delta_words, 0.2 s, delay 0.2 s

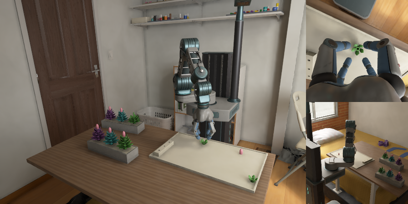R 252 535 1081, 4 100 4, 56 1 -83, 56, tips 0 -37 157, 38 0 158, 0 38 157, -37 0 157. Base. Camera 601, -1 30 95, 100 4 0

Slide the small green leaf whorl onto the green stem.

R right 5 down 11 near 3 tipaway 0 close 1t500500500i501500500m500500501r500500500 B500500500
